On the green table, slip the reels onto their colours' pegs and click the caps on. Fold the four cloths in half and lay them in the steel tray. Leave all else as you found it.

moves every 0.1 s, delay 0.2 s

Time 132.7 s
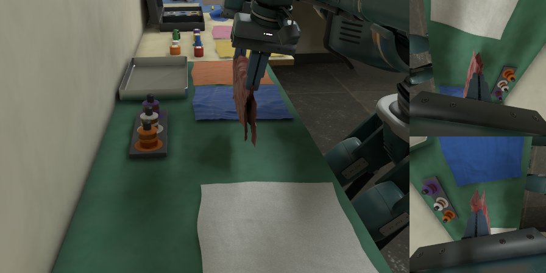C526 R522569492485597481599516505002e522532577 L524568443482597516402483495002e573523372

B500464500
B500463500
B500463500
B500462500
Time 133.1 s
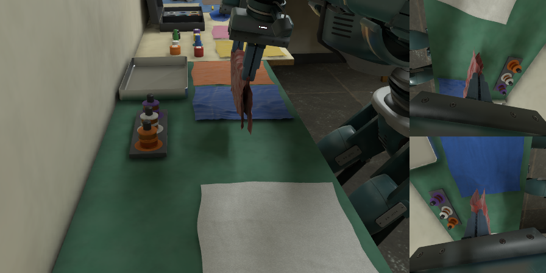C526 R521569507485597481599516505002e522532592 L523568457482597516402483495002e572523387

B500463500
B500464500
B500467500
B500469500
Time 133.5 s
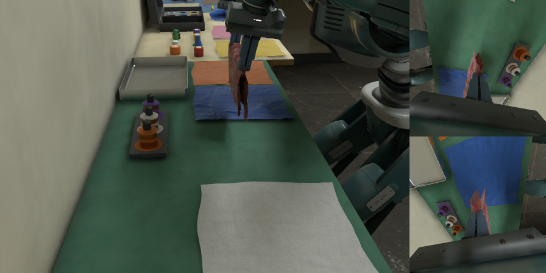C526 R521569524485597481599516505002e521532607 L522568475482597516402483495002e572523403

B500473500
B500477500
B500482500
B500487500
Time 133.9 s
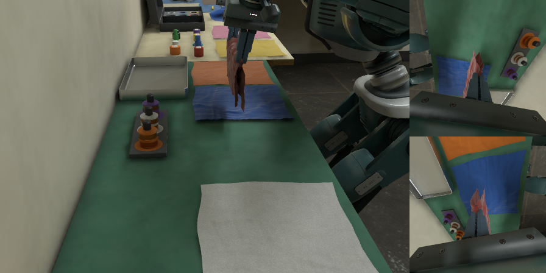C526 R520569535485597481599516505002e520532619 L522568486482597516402483495002e571523414

B500492501
hold
hold
hold
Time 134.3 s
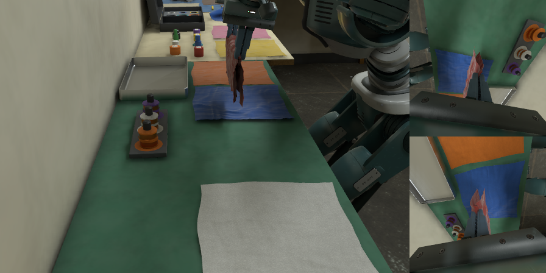C526 R520569540485597481599516505002e520532623 L522568490482597516402483495002e571523418

hold
hold
R499500501 L499500501
R498500502 L498500502
R495500505500500501500 L495500505500500501500
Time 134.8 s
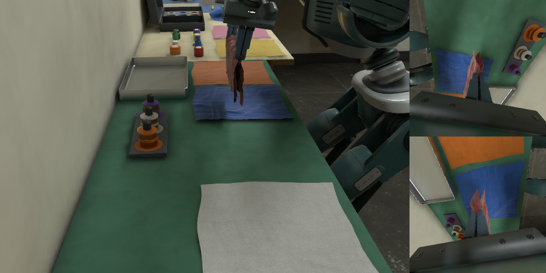C526 R520569540485597481598516505002e520532623 L522568490482597516402483495002e571523418

R493500507 L493500507
R490499509500500502500 L490499509500500502500
R488499511500500502500 L488499511500500502500
R485499513500500503500 L486499513500500503500
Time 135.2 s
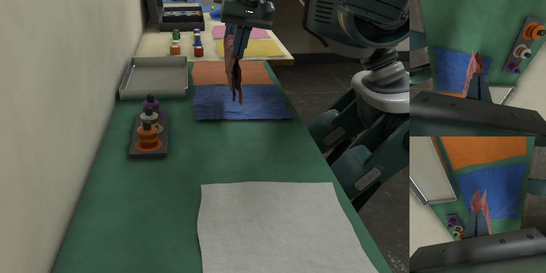C526 R517569542483597481598518505002e521532626 L519567493481597516402481495002e568522420

R483499515500500503500 L483499515500500503500
R481499518500500503500 L480499518500500504500
R479499520500500504500 L479499520500500504500
R476498522500500505500 L477499522500500504500
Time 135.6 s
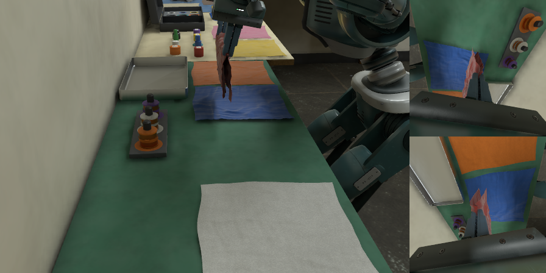C526 R511568547480596481598521506002e523533632 L513567498477596516403478495002e560519425

R475498523500500505500 L475498523500500504500
R474498524500500504500 L474498523500500505500e479492521
R475499523500500504500 L475498523500500505500e481491521
R475498523500500505500 L475498523500500505500
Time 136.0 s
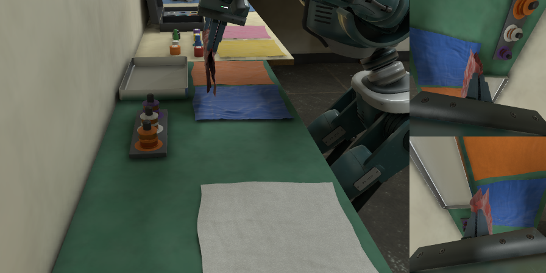C526 R500568558474595481596528506002e527535640 L502566508471595515404472495002e551516433

R475498524499501505500 L475499524500500505500
R474498524499500504500 L474499523500500505500
R474498524500500504500 L474498524500500505500
R474498523500500505500 L474498524500500504500
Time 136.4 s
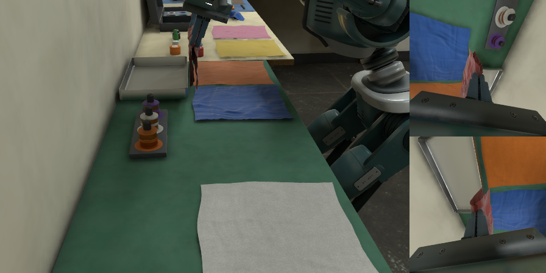C526 R491567566468593480594533505002e531536647 L492566517466593515406466495002e543514442

R475498524500500505500 L475498524500500505500
R475499524500500505500 L475498523500500505500
R475499524500500505500 L475498523500500505500
R474498523500500505500 L474499524500500504500
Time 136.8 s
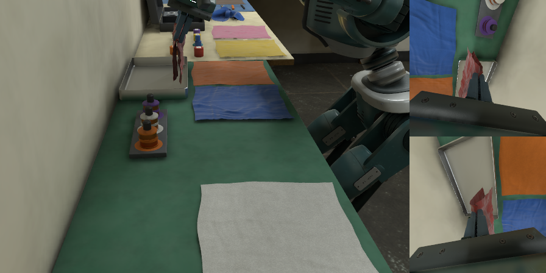C526 R480566576463591480592539505002e535537652 L482565527460590515408460495002e536514453

R474497523500501504500 L474498524500500505500
R475498523500501504500 L475498523500500505500
R475499523500500505500 L476498522500500505500
R475500520500500505500 L476500519500500505500e493501524
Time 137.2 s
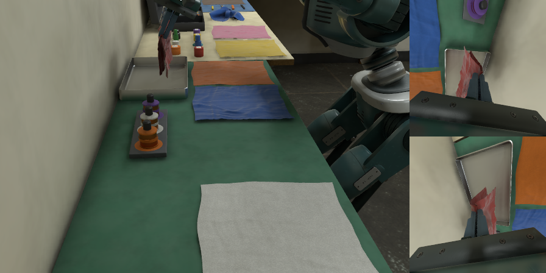C526 R469566586457588480589545505002e537538654 L471564537455588515411455495002e531515464

R476502516500500505500 L476502516500500505500e494502522
R476503512500500505500 L475504512500500505500
R476505509499500505500 L476506510500500505500
R478506507500500504500 L478507507500500505500
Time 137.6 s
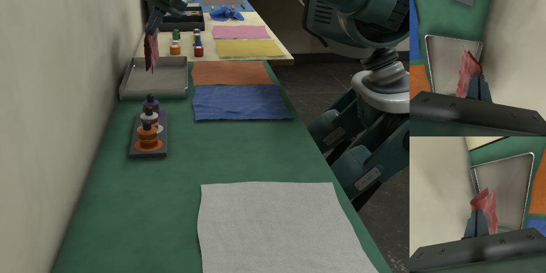C526 R458566593451585480586551505002e537540655 L461565544449585514414449496002e528516473

R481507505500500504500 L481507505500500504500
R485509503500500503500 L485509503500500503500
R488511502500500502500 L489511502
R492512501 L493512501500500501500
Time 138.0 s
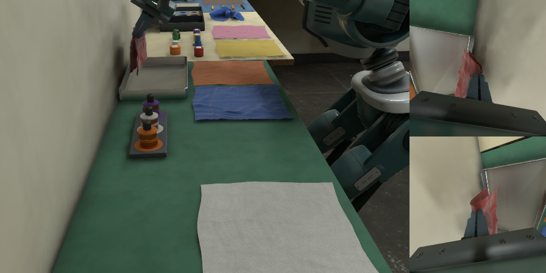C526 R449569596446582479583556505002e536542653 L451568547444581514417444496002e526519479

R495512500500500501500 L495511501
R497512501 L497511501
R498510501 L498511500
R499509500 L498509499
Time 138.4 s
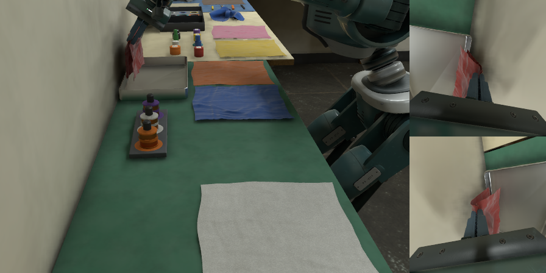C526 R446574596445581479582557505002e535544652 L449572548443581514418443496002e525522480

R499507499 L499506499
R499504499 L499504500
R499502500 L500503500
L500502500
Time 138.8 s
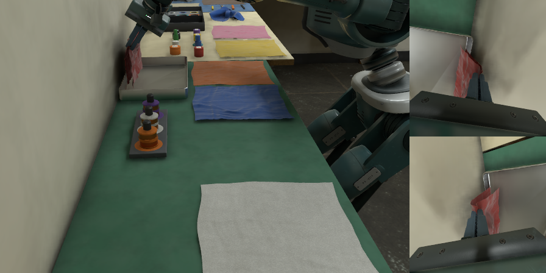C526 R446577596445581480582557505002e535545652 L448576547443581514418443496002e525524480

hold
hold
hold
hold
